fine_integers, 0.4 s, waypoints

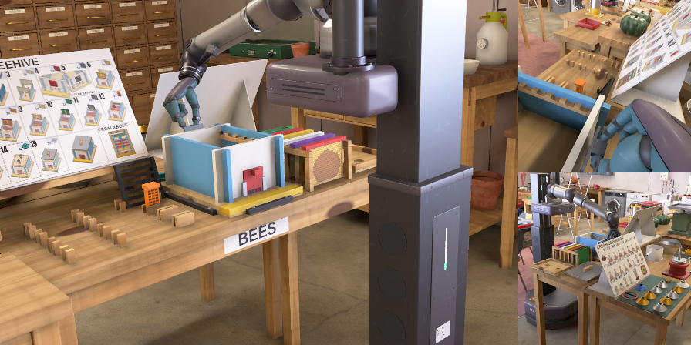R 608 35 154, -42 0 -91, 0 100 0, 9, tips 15 29 124, 15 61 126, 7 45 62, -10 42 56, -22 41 51. Base. Camera -789 969 501, 74 -62 -28, -65 -76 -5
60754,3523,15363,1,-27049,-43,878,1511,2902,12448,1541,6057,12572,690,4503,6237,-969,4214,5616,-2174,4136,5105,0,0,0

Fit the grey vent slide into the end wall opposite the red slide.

60763,3556,12387,1,-27085,5,0,1638,4438,12039,1773,4521,12057,687,4504,6226,-1059,4194,5595,-2103,4042,5183,-7,54,4
